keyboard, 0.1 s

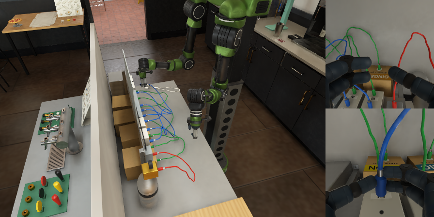R -181 977 1395, -4 100 -2, 29 -1 -96, 7, tips 0 -12 126, 12 12 130, -12 13 131. L 148 878 791, -4 98 18, 6 18 -98, 23, tips 0 20 130, 12 -19 130, -12 -19 131. Base. Camera 1229, -1 66 75, 100 2 0

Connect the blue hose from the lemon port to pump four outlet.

R> a5 f2 s2 x7 L> x1
